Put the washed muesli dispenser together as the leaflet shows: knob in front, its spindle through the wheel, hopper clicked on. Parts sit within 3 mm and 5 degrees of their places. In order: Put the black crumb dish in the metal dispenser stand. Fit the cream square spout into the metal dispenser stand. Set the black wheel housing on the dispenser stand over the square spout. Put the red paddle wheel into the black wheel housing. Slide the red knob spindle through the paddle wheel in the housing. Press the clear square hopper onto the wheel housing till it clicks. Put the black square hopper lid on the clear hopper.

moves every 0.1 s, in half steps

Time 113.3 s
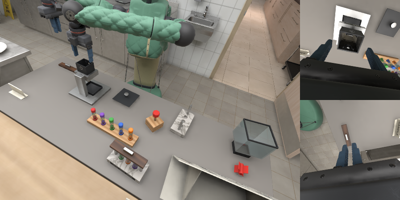C544 R382599473500600500455500411012e323562584 L426613432500600500589500454090e552569444

hold
hold
L526494489499488498460
L551490475497478495460
L576486461496468493460e544488500
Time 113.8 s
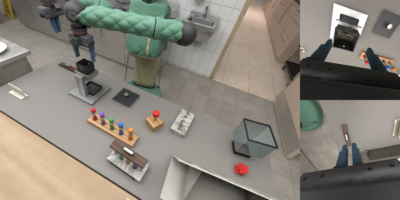C544 R381599473500600500455500411012e323562583 L431612429502600499592498461084e556568444

L586486456496464493460e548484501
L591484451494460492460
L591484451492460491468
L589484451492460493500
L589486451492460493500
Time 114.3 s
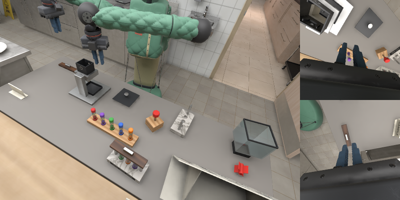C544 R382599473500600500455500411012e323562584 L453609417509599495599491495018e572563445

L592486449492460493500e546488507
L591486451490460493500
L591484453490460493500
L593484452490460493500
L591486451487460494500
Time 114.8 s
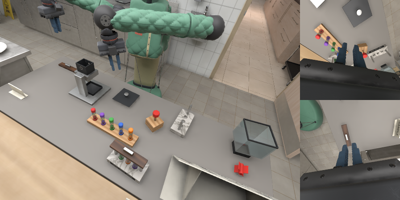C544 R382599473500600500455500411012e323562584 L476606404517598492594486531018e587559447

L591488451487460494500e538490511
L591488451487462496500
L589490451487462496500
L589496451485462496500
L589502453485462496500
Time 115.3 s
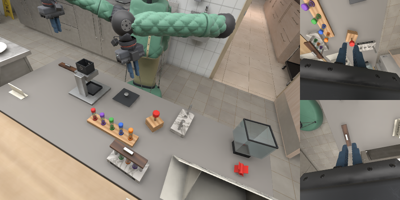C544 R382599473500600500455500411012e323562584 L498604390524596487577489563018e600557451

L588508455485462496500
L588514455485462496500
L586520454482462497500e526510503
L584522454482462497500e522512502
L584524455482464497500e522516502
